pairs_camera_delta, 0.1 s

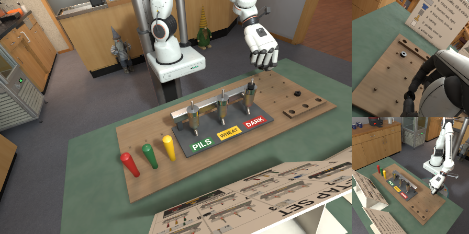R 394 -223 788, 16 71 68, 34 61 -72, 7, tips 24 46 154, 26 85 156, 9 64 89, -14 60 80, -31 60 73. Base. Camera 518, -14 -70 -70

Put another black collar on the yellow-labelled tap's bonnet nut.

position x=-20 y=+7 z=-25 rotation rx=-0.1 ry=-0.1 rz=+0.2 grip=-7 thumb thumb_x=+1 thumb_y=+5 thumb_z=-2 index index_x=+0 index_y=-4 index_z=-3 middle middle_x=+0 middle_y=+0 middle_z=+0 ring ring_x=+0 ring_y=+0 ring_z=+0 little little_x=+1 little_y=+0 little_z=+0
